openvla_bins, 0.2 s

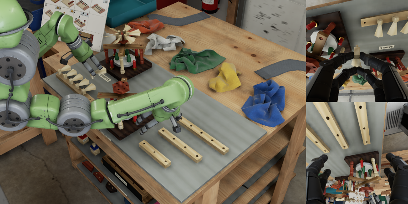R 18 65 1265, -21 39 90, -88 32 -35, 124, tips 19 -70 147, 18 70 147, -18 70 146, -18 -70 146. L -234 -134 1464, 37 56 74, -51 -54 66, 5, tips 18 10 146, 18 -11 146, -18 -5 145, -18 5 145. Base. Camera 1885, -2 -77 -64

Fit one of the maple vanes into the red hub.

128 128 128 128 128 128 253 128 128 128 128 128 128 128 128 128 128 128 128 154 121 100 129 139 138 0 128 128 128 128 128 128 128 128 128 128 128 128 128 128 128
